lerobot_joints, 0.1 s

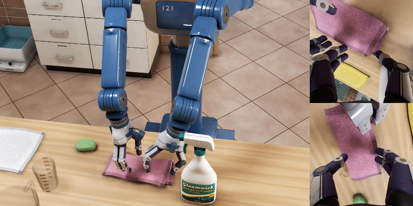R joints 115 -12 64 23 -42 13, 681 -75 50, 12 20 -97, 95 -31 6, 65, tips 0 -42 145, 12 41 147, -12 41 147. L joints 112 -15 59 30 -40 -84, 707 26 53, 20 -30 -93, -19 92 -34, 66, tips 0 43 146, 12 -41 147, -12 -40 147. Torso joints 778. Camera 1586 227 1113, -73 -17 -66, -19 98 -5
{"right_j1.pos": 115.4, "right_j2.pos": -12.1, "right_j3.pos": 64.3, "right_j4.pos": 22.8, "right_j5.pos": -42.3, "right_j6.pos": 12.9, "right_grip.pos": 52, "right_thumb_x.pos": 0.0, "right_thumb_y.pos": -41.7, "right_thumb_z.pos": 145.3, "right_index_x.pos": 11.5, "right_index_y.pos": 40.8, "right_index_z.pos": 146.5, "right_middle_x.pos": -11.5, "right_middle_y.pos": 40.9, "right_middle_z.pos": 146.6, "left_j1.pos": 112.3, "left_j2.pos": -14.6, "left_j3.pos": 58.5, "left_j4.pos": 30.5, "left_j5.pos": -40.1, "left_j6.pos": -83.9, "left_grip.pos": 53, "left_thumb_x.pos": 0.0, "left_thumb_y.pos": 42.9, "left_thumb_z.pos": 145.9, "left_index_x.pos": 11.5, "left_index_y.pos": -40.7, "left_index_z.pos": 146.8, "left_middle_x.pos": -11.5, "left_middle_y.pos": -40.5, "left_middle_z.pos": 146.8, "t1.pos": 777.5}

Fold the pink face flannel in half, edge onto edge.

{"right_j1.pos": 115.2, "right_j2.pos": -12.1, "right_j3.pos": 64.1, "right_j4.pos": 22.7, "right_j5.pos": -42.4, "right_j6.pos": 13.0, "right_grip.pos": 52, "right_thumb_x.pos": 0.0, "right_thumb_y.pos": -42.0, "right_thumb_z.pos": 145.3, "right_index_x.pos": 11.5, "right_index_y.pos": 41.2, "right_index_z.pos": 146.6, "right_middle_x.pos": -11.5, "right_middle_y.pos": 41.4, "right_middle_z.pos": 146.7, "left_j1.pos": 112.2, "left_j2.pos": -14.6, "left_j3.pos": 58.4, "left_j4.pos": 30.4, "left_j5.pos": -40.2, "left_j6.pos": -84.0, "left_grip.pos": 53, "left_thumb_x.pos": 0.0, "left_thumb_y.pos": 43.5, "left_thumb_z.pos": 146.0, "left_index_x.pos": 11.5, "left_index_y.pos": -41.0, "left_index_z.pos": 146.8, "left_middle_x.pos": -11.5, "left_middle_y.pos": -40.8, "left_middle_z.pos": 146.8, "t1.pos": 777.5}
